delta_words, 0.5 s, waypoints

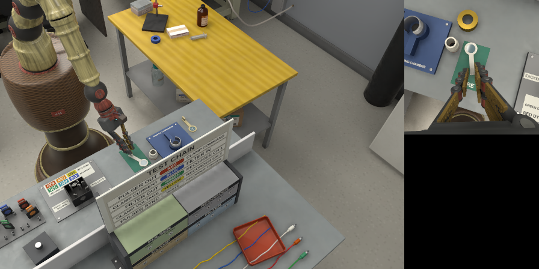R -252 1207 897, 35 91 -23, -54 -1 -84, 14. Base. Camera 1261, 3 78 63, 100 -4 0

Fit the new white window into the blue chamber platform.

R left 2 down 3 away 3 tipnear 1 tipright 1 B500500500
